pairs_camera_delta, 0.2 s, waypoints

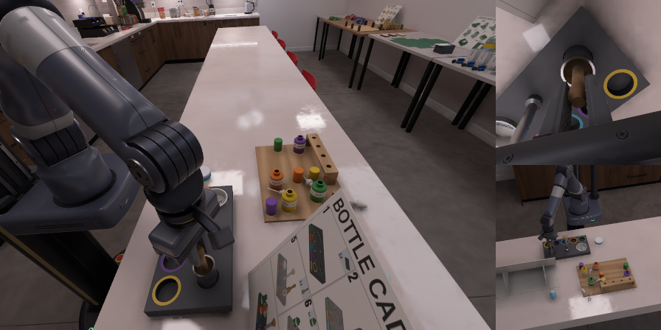R -90 162 406, 4 77 63, -42 59 -69, 18. Base. Camera 508, -4 -77 -63

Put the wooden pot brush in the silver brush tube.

position x=+0 y=+11 z=+9 rotation rx=+0.0 ry=+0.0 rz=+0.0 grip=-17 | base forward=+0 left=+0 turn_left=+0.0
